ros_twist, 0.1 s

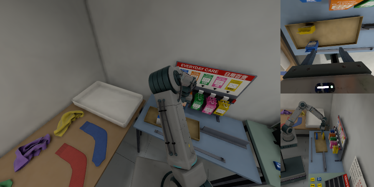R 547 -32 226, -13 2 -99, -21 -98 0, 79. Base. Camera 5 167 817, 72 14 -68, 20 -98 0

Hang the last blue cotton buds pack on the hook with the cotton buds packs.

twist: {linear: {x: -0.059, y: 0.228, z: -0.066}, angular: {x: 0.01, y: 0.22, z: 0.07}}
gripper: {position: 0.079}
cmd_vel: {linear: {x: 0.000, y: 0.000}, angular: {z: 0.00}}
